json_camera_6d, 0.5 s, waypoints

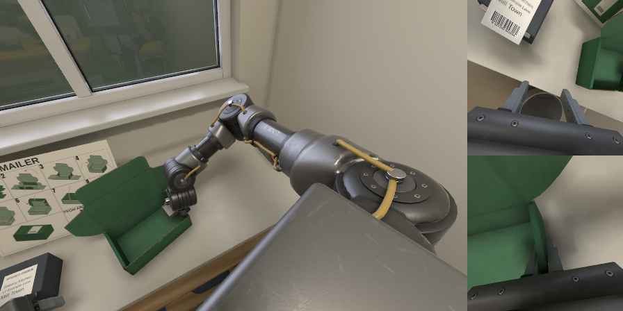R -222 202 752, -33 39 86, 70 -51 50, 10. L -430 359 432, -2 44 90, 74 -59 31, 60. Base. Camera 1471, 0 -70 -71
{"right": {"position": [-0.222, 0.202, 0.752], "rotation": [-0.635, -0.766, 0.101, 0.698, -0.512, 0.501], "gripper": 0.010}, "left": {"position": [-0.430, 0.359, 0.432], "rotation": [-0.668, -0.675, 0.314, 0.744, -0.593, 0.307], "gripper": 0.060}, "base": [0.000, 0.000, 0.000]}

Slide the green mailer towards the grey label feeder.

{"right": {"position": [-0.246, 0.205, 0.753], "rotation": [-0.635, -0.770, 0.057, 0.680, -0.523, 0.513], "gripper": 0.028}, "left": {"position": [-0.431, 0.358, 0.435], "rotation": [-0.669, -0.673, 0.317, 0.743, -0.592, 0.310], "gripper": 0.060}, "base": [0.000, 0.000, 0.000]}
